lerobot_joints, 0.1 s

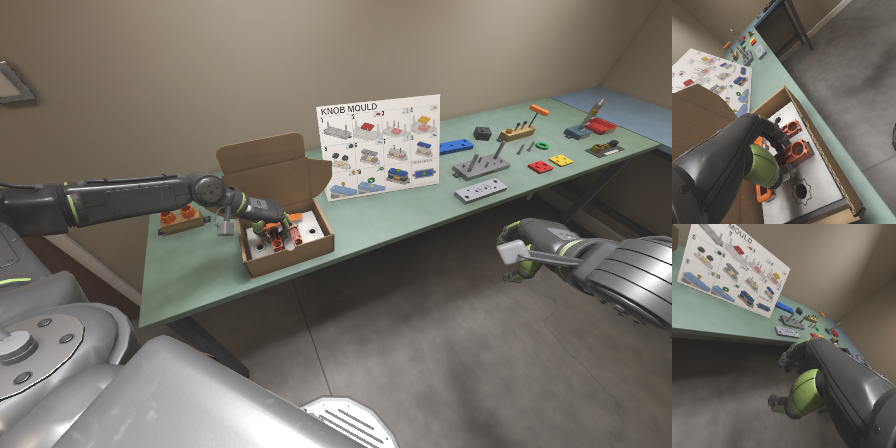R joints 64 51 -61 134 40 -88 64, 450 -147 1042, 18 3 -98, 97 14 18, 44, tips 15 17 125, 24 76 126, 7 76 126, -10 41 66, -22 39 59. L joints 73 84 -95 107 99 -35 -30, 416 356 893, 1 0 -100, -74 68 0, 20, tips 15 -30 124, 23 -65 125, 6 -65 125, -10 -43 56, -22 -41 51. Torso joints 455. Base. Head 24 48. Camera 94 33 1422, 61 27 -75, 41 -91 0
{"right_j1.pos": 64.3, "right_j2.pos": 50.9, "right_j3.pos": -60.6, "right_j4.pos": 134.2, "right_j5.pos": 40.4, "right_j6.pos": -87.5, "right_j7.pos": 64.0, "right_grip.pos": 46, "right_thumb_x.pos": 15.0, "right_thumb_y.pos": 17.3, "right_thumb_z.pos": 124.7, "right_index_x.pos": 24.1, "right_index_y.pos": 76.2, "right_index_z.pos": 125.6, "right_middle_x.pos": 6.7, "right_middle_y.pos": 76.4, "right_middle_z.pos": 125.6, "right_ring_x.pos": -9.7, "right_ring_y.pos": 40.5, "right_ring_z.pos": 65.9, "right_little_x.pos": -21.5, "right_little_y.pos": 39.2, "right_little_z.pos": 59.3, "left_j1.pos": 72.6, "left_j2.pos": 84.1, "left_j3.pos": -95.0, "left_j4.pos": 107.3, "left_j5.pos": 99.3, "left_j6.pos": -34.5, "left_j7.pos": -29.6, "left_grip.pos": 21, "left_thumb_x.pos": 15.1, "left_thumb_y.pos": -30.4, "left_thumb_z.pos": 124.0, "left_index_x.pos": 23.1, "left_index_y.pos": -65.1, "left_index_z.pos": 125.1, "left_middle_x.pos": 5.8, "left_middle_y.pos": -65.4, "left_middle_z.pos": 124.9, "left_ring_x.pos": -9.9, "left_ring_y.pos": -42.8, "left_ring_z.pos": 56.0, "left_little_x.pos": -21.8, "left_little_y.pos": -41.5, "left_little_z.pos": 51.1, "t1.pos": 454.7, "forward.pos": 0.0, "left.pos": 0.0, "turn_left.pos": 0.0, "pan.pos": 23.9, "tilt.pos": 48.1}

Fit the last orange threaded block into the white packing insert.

{"right_j1.pos": 64.3, "right_j2.pos": 50.9, "right_j3.pos": -60.6, "right_j4.pos": 134.2, "right_j5.pos": 40.4, "right_j6.pos": -87.5, "right_j7.pos": 64.0, "right_grip.pos": 46, "right_thumb_x.pos": 15.1, "right_thumb_y.pos": 16.8, "right_thumb_z.pos": 124.7, "right_index_x.pos": 24.1, "right_index_y.pos": 76.3, "right_index_z.pos": 125.6, "right_middle_x.pos": 6.6, "right_middle_y.pos": 76.4, "right_middle_z.pos": 125.6, "right_ring_x.pos": -9.7, "right_ring_y.pos": 40.5, "right_ring_z.pos": 66.0, "right_little_x.pos": -21.2, "right_little_y.pos": 38.8, "right_little_z.pos": 59.0, "left_j1.pos": 72.6, "left_j2.pos": 84.1, "left_j3.pos": -94.9, "left_j4.pos": 107.6, "left_j5.pos": 98.8, "left_j6.pos": -34.5, "left_j7.pos": -29.0, "left_grip.pos": 5, "left_thumb_x.pos": 16.4, "left_thumb_y.pos": -49.6, "left_thumb_z.pos": 117.9, "left_index_x.pos": 21.9, "left_index_y.pos": -54.6, "left_index_z.pos": 122.1, "left_middle_x.pos": 5.5, "left_middle_y.pos": -56.4, "left_middle_z.pos": 121.1, "left_ring_x.pos": -10.0, "left_ring_y.pos": -43.1, "left_ring_z.pos": 55.8, "left_little_x.pos": -21.1, "left_little_y.pos": -40.7, "left_little_z.pos": 51.9, "t1.pos": 454.7, "forward.pos": 0.0, "left.pos": 0.1, "turn_left.pos": 0.0, "pan.pos": 23.9, "tilt.pos": 48.1}
